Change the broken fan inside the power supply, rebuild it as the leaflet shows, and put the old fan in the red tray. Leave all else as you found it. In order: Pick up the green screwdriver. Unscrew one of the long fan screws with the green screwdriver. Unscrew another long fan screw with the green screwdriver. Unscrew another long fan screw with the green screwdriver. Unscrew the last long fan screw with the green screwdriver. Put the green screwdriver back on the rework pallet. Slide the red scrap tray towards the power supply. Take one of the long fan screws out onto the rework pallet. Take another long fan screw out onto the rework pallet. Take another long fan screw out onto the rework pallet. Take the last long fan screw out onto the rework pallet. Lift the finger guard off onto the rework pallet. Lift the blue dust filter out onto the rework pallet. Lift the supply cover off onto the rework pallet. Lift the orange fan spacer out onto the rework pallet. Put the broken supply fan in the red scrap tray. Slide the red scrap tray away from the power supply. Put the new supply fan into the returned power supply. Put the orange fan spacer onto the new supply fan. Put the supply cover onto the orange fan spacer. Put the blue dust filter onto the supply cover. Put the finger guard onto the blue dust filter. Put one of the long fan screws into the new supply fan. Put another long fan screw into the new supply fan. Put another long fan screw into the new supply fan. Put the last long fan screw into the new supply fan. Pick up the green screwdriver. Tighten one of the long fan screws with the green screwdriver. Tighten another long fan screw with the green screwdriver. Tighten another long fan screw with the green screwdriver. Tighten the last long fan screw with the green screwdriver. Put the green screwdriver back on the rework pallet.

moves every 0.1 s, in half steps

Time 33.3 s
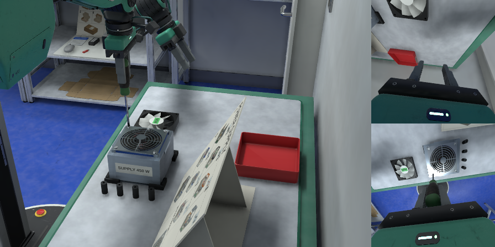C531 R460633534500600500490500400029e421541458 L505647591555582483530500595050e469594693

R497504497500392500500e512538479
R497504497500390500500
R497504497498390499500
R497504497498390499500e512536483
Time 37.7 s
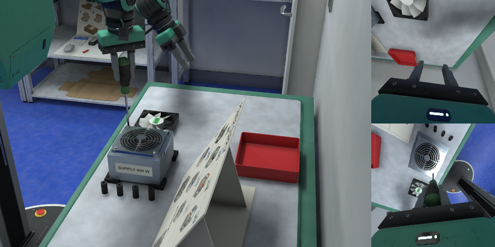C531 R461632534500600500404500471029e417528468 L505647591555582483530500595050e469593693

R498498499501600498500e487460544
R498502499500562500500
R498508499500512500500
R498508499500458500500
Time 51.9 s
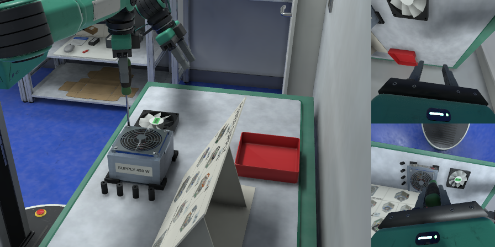C531 R461633534500600500488500599029e428566448 L505647591555582483530500595050e469593693

hold
R498496499
R498490499501508498500
R498490499501546498500e495482502
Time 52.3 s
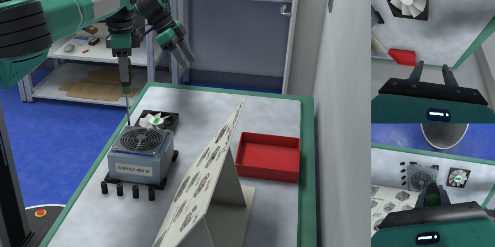C531 R461632534500600500496500600029e428566448 L505647591555582483530500595050e469593693

R496494498500584500500e495474506
R496496498500602500500
R496498498502608501500e495480506
R498498499502606501500
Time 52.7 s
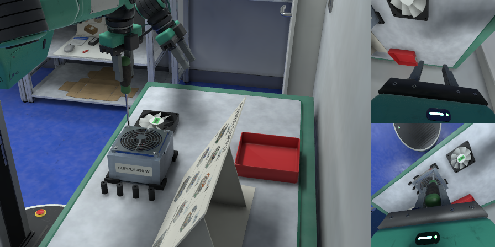C531 R461632533500600500567500574029e426561449 L505647591555582483530500595050e469593693

R498498499501606498500
R496498498501608498500e492474507
R496498500502606501500
R496498500502606501500e493472510
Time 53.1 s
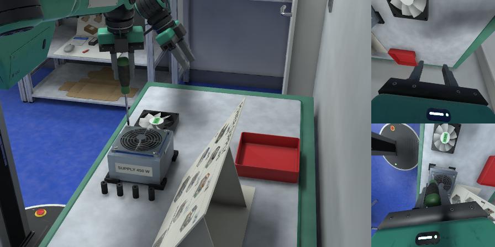C531 R461632533500600500600500502029e425555450 L505647591555582483530500595050e469593693

R498498499500606500500
R496498500500606500500
R496498500501608498500e492470514
R496498500501608498500
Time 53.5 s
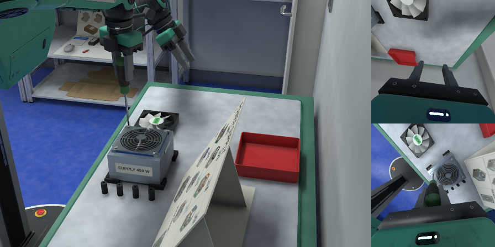C531 R460632533501600500569500428029e423548453 L505647591555582483530500595050e469593693

R497496501502606501500e492468518
R498498499502606501500
R498498499500608500500
R497498501500606500500e493464525
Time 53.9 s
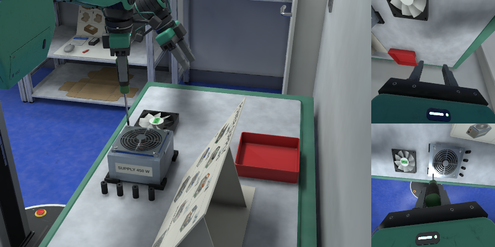C531 R460632533500600500505500400029e421541457 L505647591555582483530500595050e469593693

R497498501500606500500
R497498501500608500500
R497498501501608498500e488462532
R498498499501606498500
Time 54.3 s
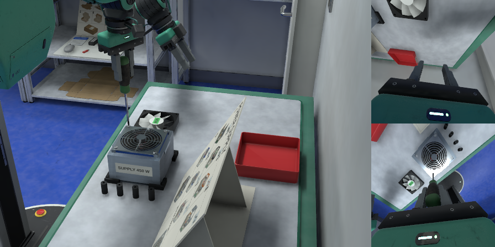C531 R461632534500600500430500428029e418532464 L505647591555582483530500595050e469593693

R498498499502606501500e486460540
R498498499502606501500
R498498499500600500500
R498504499500560500500
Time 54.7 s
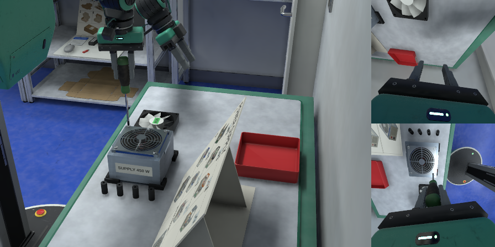C531 R461632534500600500400500505029e414523473 L505647591555582483530500595050e469593693

R498508499500514500500
R498508499500458500500
R496504498500414500500
R497504497500394500500
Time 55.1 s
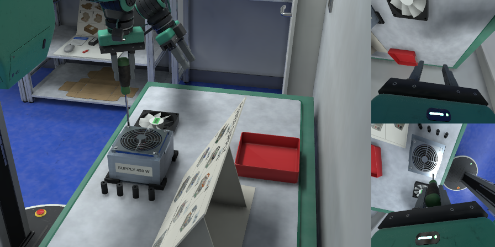C531 R461632534500600499406500466029e416526470 L505647591555582483530500595050e469593693

R497504497500390500500
R497504497500392500500
R497504497500392500500e517546466
R496504498500390500500
